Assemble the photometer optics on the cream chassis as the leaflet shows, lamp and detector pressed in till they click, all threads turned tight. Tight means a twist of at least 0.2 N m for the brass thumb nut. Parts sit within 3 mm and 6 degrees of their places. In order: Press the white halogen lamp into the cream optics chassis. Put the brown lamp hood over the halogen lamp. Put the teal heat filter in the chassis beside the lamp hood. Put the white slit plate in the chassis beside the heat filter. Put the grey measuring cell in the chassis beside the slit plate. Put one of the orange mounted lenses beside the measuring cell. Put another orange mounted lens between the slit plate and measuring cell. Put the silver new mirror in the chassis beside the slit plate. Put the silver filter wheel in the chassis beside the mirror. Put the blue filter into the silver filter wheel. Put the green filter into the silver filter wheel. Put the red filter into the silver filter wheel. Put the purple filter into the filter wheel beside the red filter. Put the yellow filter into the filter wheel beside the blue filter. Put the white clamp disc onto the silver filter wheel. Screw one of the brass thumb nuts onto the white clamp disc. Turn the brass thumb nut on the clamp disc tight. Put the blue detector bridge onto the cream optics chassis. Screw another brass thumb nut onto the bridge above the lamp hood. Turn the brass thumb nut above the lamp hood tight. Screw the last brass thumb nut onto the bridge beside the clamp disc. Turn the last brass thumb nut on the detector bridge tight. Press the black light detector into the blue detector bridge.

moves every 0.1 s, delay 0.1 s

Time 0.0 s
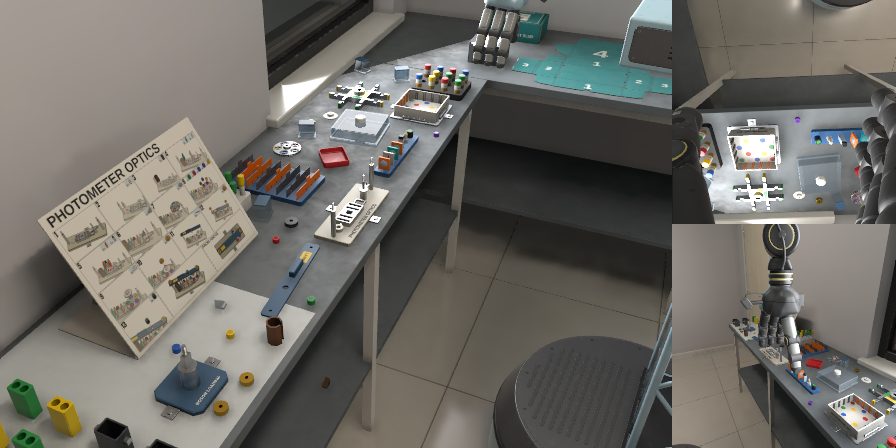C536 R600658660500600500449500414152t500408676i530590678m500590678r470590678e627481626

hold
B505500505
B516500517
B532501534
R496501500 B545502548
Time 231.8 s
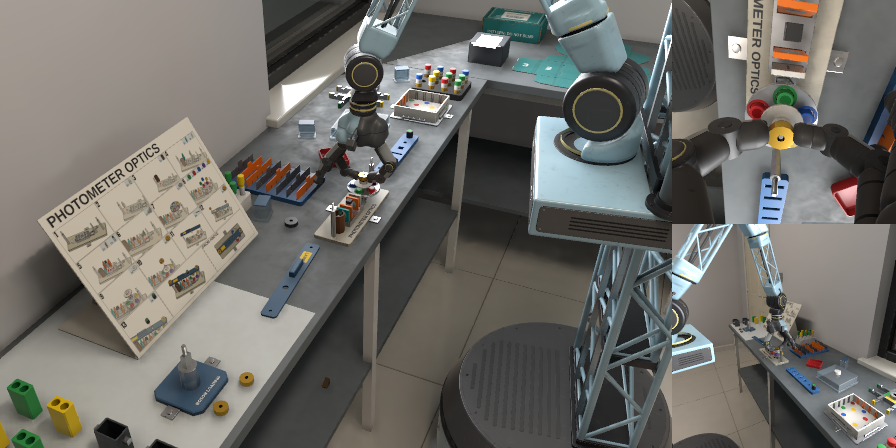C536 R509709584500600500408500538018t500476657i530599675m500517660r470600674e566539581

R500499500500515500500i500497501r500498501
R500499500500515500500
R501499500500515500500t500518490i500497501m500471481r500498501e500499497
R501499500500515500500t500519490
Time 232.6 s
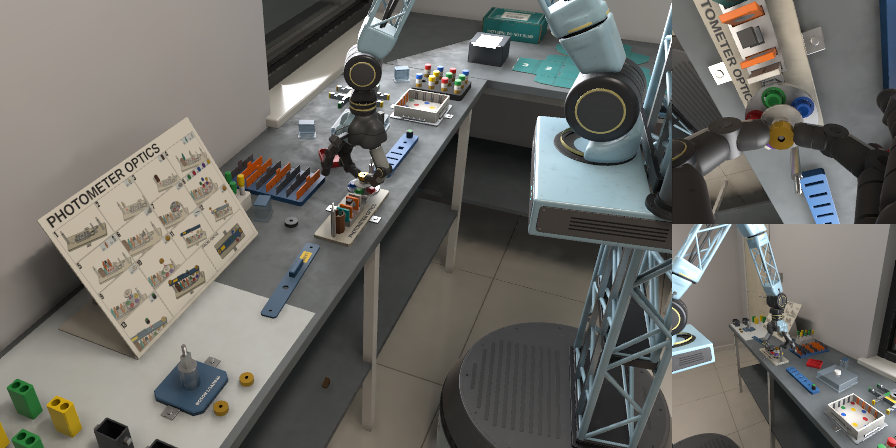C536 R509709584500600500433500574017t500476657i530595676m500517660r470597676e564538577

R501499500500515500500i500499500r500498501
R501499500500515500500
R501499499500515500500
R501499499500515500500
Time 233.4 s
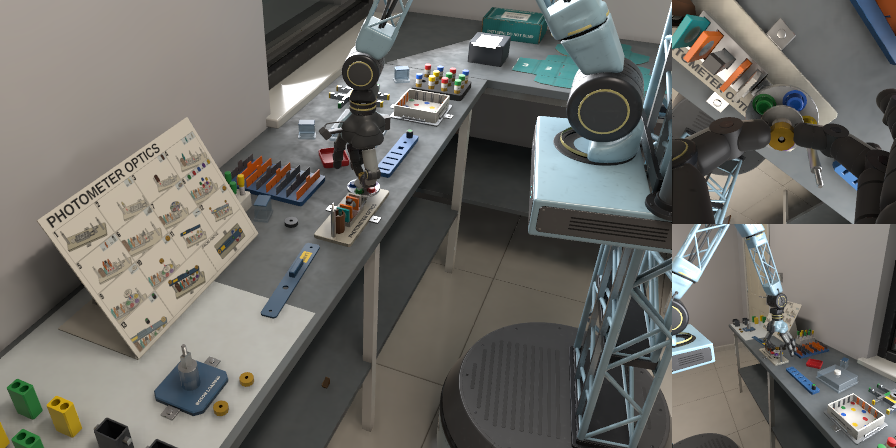C536 R509709584500600500472500596017t500477657i530594676m500517660r470594677e563538572

R502499499500514499500
R502499498500509500500
hold
hold
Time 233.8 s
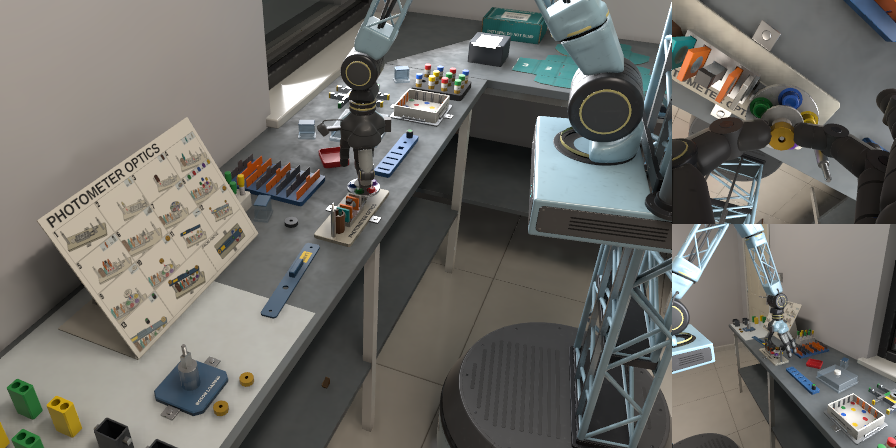C536 R509709584500600500489500599017t500477657i530594676m500517660r470594677e562538570

R500500500500500500500
hold
hold
hold
hold
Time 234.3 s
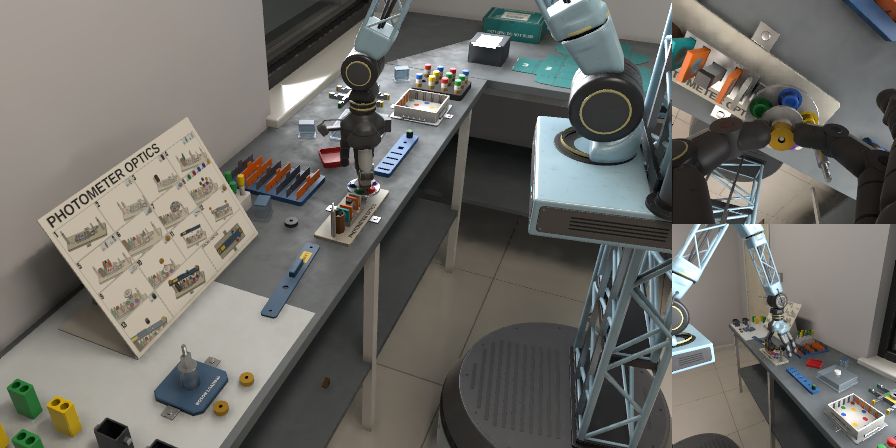C536 R509709585500600500489500599017t500477657i530594676m500517659r470594677e562538570

R500500500
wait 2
Rt500517490m500470480
Rt500509496m500484492
Rt500499500m500499500
Rm500499500
Rm500499500
Rt500500499m500500499
Rt500499499
Rt500495500i500504498m500505499r500504498
Rt500493500i500517491m500509500r500517491
Ri500520489m500509500r500519489
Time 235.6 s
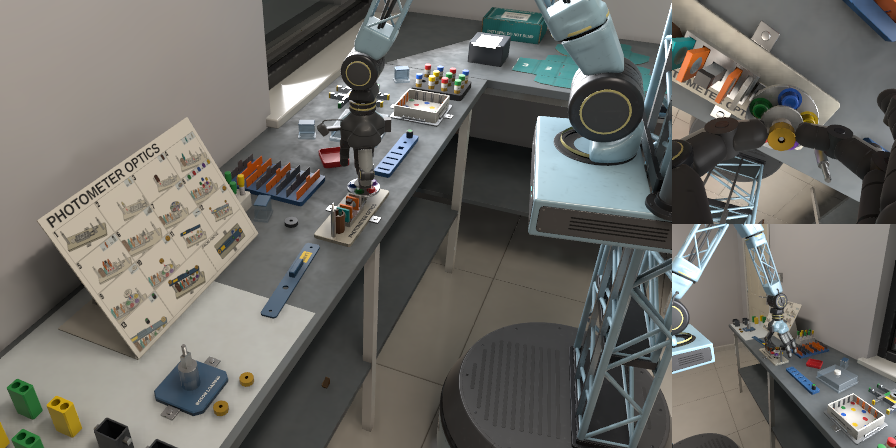C536 R509709585500600500489500599023t500473657i530595676m500520660r470595676e562538570

Rt500498500i500516490m500505500r500516490
Rt500501500i500514490m500501500r500513490
Rt500502501i500511492r500511491
R501499499500495500500i500508494r500509493
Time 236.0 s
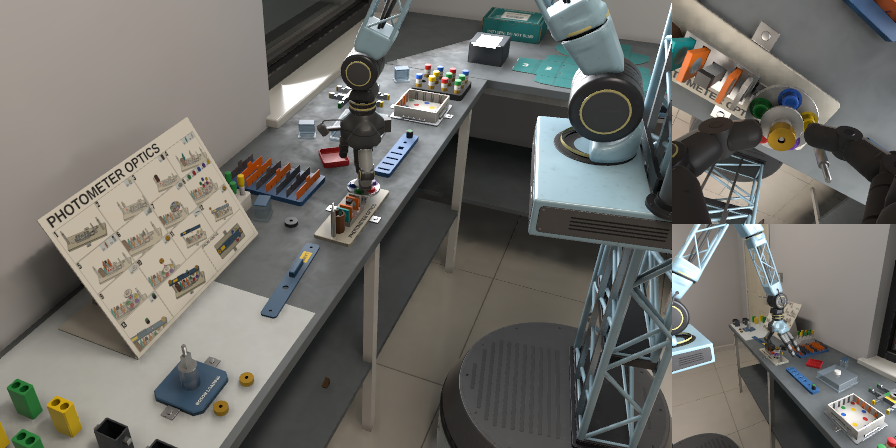C536 R509709585500600500489500599035t500469657i530618662m500528660r470617663e562538570

R501499498500488500500i500504496
R501499499500484500500
R501499499500483500500
R501500500500483500500
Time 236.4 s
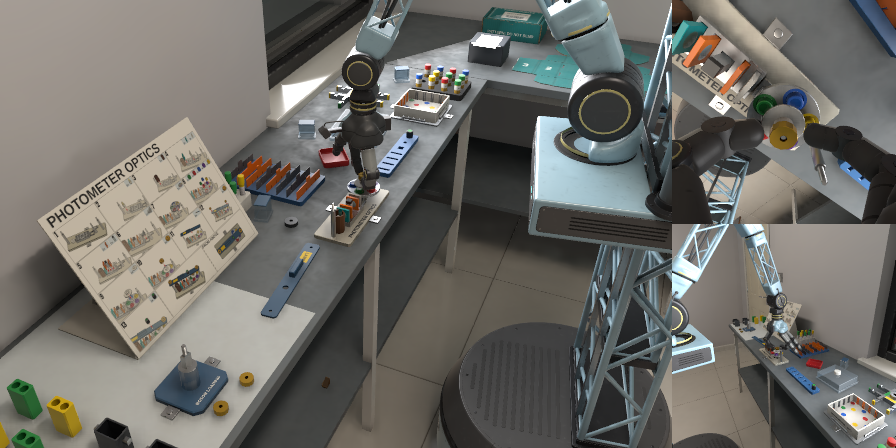C536 R509709584500600500472500596034t500470658i530624657m500528660r470624657e562538571

R500500500500483500500
R500500500500483499500
R500500499500483500500
R500500500500483500500
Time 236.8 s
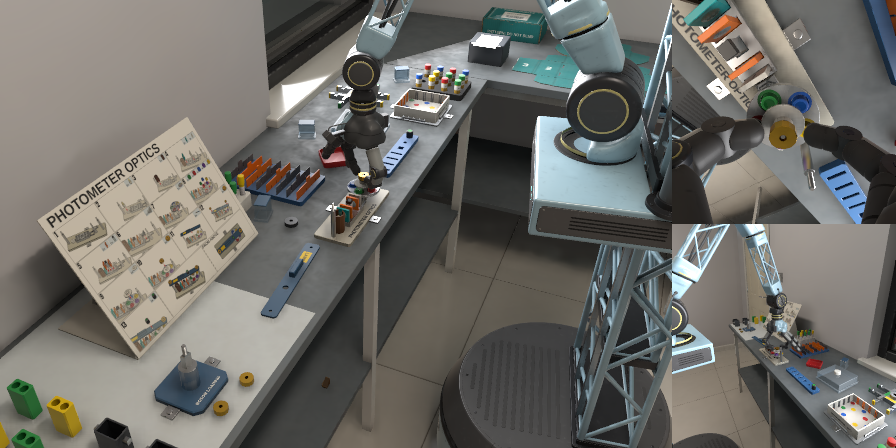C536 R510709584500600500448500586034t500470658i530624657m500528660r470624657e563538573

R500500500500483500500
R500500500500483500500
R501500500500483500500
R500500500500483500500
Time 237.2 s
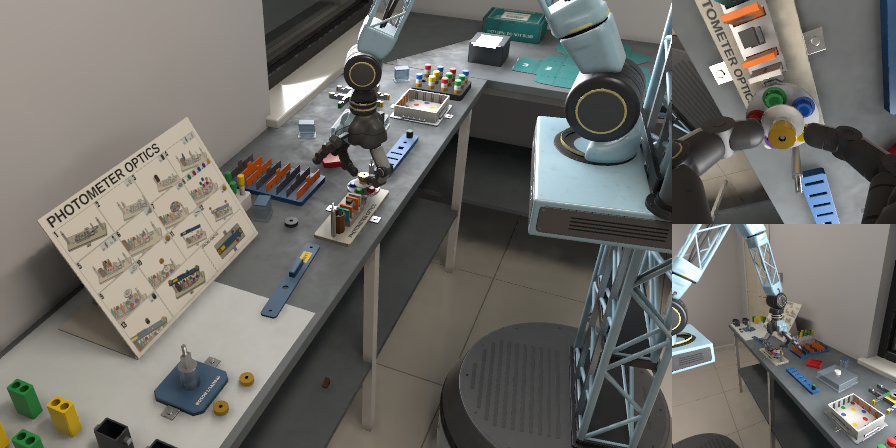C536 R510709584500600500429500570034t500470658i530624657m500528660r470624657e564538576

R500500500500483500500
R500500500500483500500
R500499500500483500500
R498500495500488500500
